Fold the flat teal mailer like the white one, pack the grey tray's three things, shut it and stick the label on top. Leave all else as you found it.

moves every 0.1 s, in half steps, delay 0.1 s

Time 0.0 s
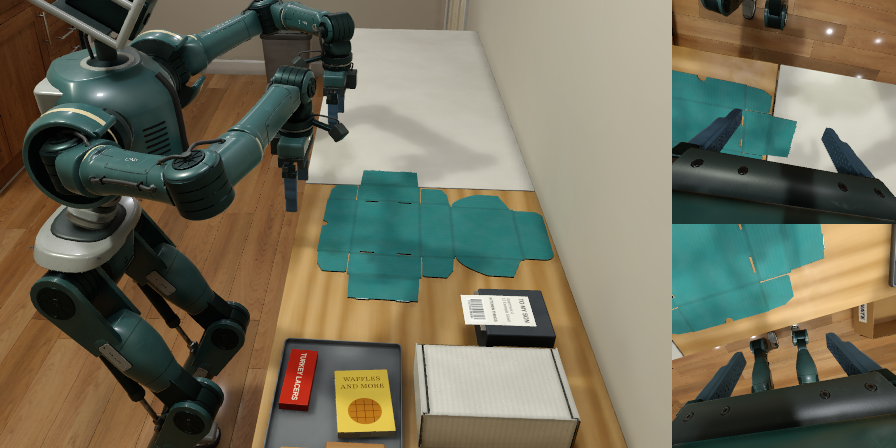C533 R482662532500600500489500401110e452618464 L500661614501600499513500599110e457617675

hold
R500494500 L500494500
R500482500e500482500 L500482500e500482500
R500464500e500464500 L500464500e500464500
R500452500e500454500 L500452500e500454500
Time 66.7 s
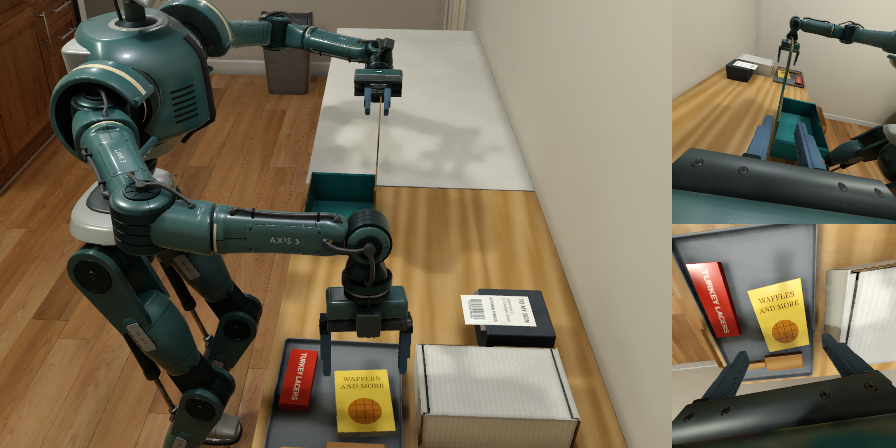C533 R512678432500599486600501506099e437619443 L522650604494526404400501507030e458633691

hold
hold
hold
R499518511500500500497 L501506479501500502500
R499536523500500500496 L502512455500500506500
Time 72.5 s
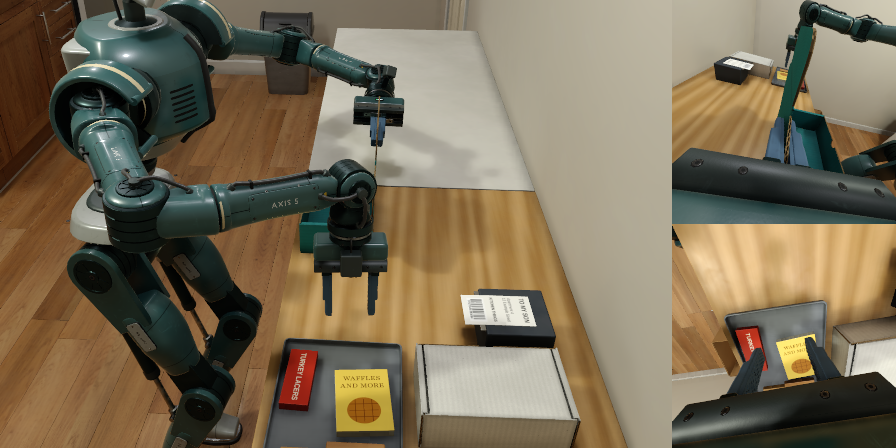C533 R507674460500599486600500503056e435618443 L521657579493526404400498507003e468639682

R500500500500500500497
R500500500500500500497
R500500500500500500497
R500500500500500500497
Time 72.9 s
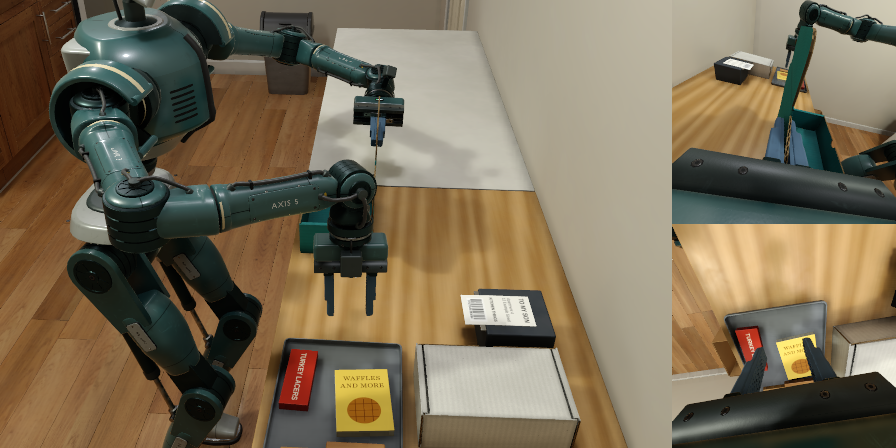C533 R507674460500599486600500503049e435618443 L521657579493526404400498507003e468639682

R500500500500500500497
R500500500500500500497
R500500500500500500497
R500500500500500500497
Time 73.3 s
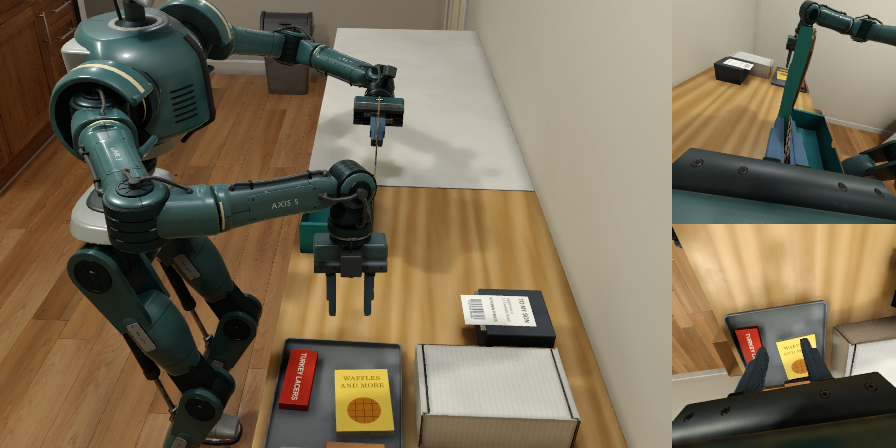C533 R507674460500599486600500503044e435618443 L521657579493526404400498507003e468639682

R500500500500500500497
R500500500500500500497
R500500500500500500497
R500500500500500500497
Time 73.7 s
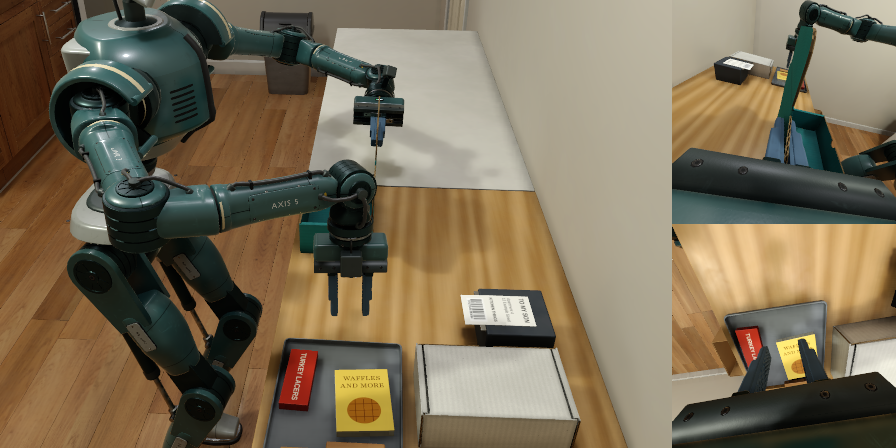C533 R507674460500599486600500503038e435618443 L521657579493526404400498507003e468639682

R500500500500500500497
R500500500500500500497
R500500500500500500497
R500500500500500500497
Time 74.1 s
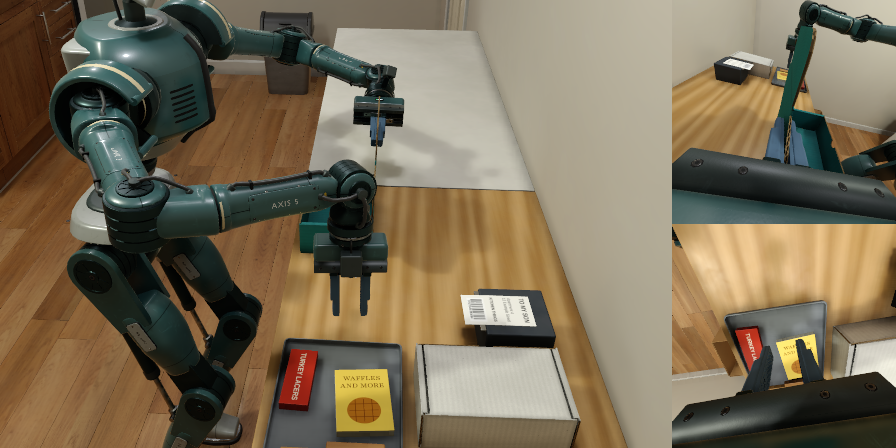C533 R507674460500599486600500503032e435618443 L521657579493526404400498507003e468639682

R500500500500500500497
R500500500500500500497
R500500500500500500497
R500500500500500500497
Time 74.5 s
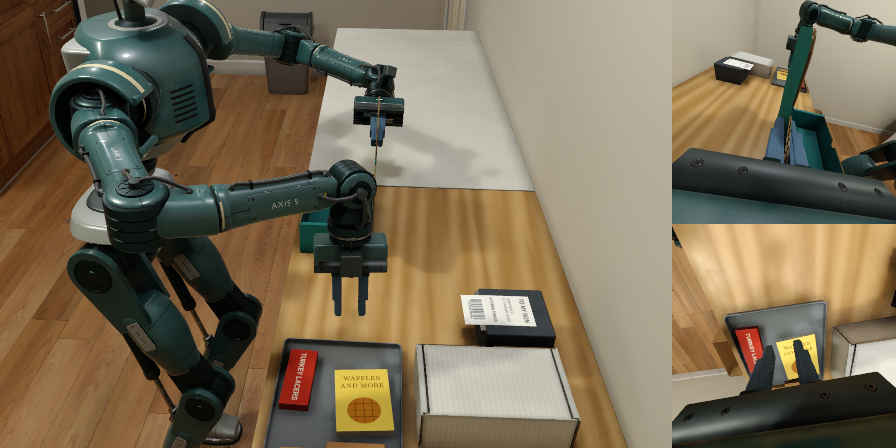C533 R507674460500599486600500503026e435618443 L521657579493526404400498507003e468639682

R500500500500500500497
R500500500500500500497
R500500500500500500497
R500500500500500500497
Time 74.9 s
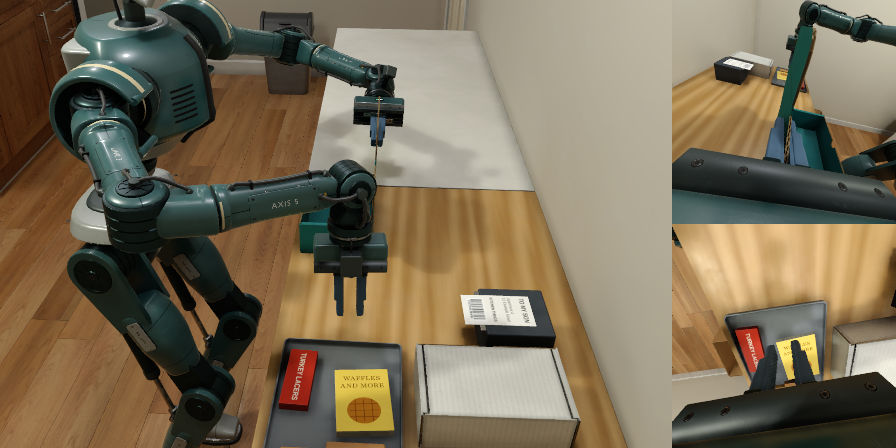C533 R507674460500599486600500503020e435618443 L521657579493526404400498507003e468639682

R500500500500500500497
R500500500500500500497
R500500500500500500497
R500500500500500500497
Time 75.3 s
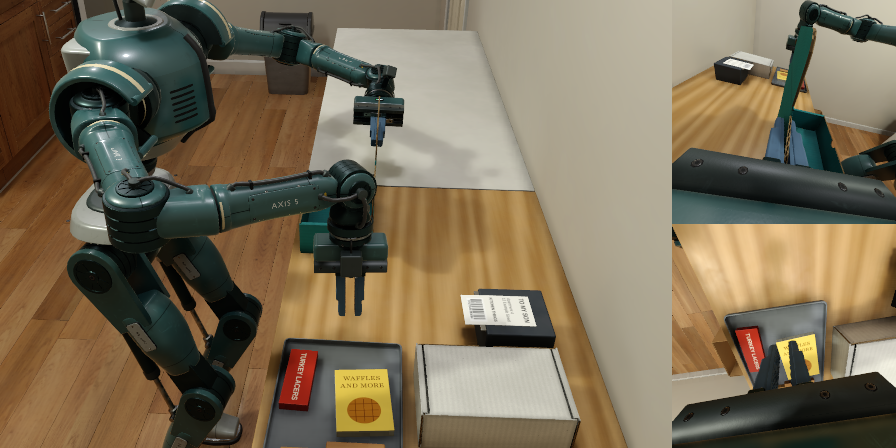C533 R507674460500599486600500503013e435618443 L521657579493526404400498507003e468639682

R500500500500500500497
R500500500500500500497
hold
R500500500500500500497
